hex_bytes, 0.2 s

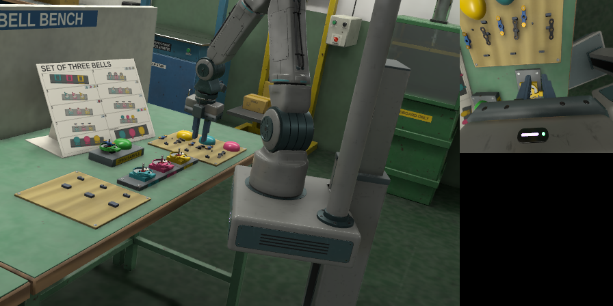R -16 512 1614, -1 99 12, 90 6 -43, 21. Base. Camera 595, 5 32 94, 99 -15 0

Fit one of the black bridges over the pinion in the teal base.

9D98EC8418738AE7CBCE9800800800
